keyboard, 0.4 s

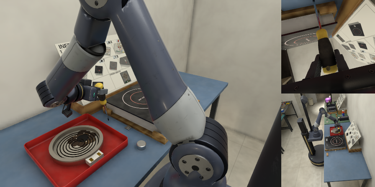R -164 310 642, 43 36 83, -89 0 46, 33. Base. Camera 466, 0 45 89, 100 0 0

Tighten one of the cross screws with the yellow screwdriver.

> a2 f4 s2 k20 j11 x3
